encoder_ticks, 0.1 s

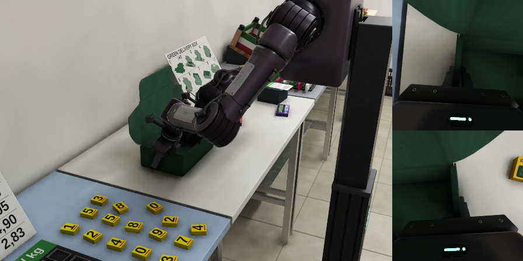R joints 26 27 -55 84 -32 -58 86, 522 -101 26, 42 0 -91, -1 -100 0, 9. L joints 27 33 -56 86 -34 -54 88, 525 141 27, 42 0 -91, 0 -100 0, 17. Torso joints 915. Base. Camera -213 1345 783, 40 -82 -41, -90 -44 0
2346,2360,1418,3004,1689,1390,3026,9,2354,2422,1415,3024,1663,1437,3053,17,915,0,0,2048

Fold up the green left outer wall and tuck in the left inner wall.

2347,2359,1419,3003,1689,1392,3026,0,2355,2421,1415,3022,1662,1437,3053,17,915,0,0,2048
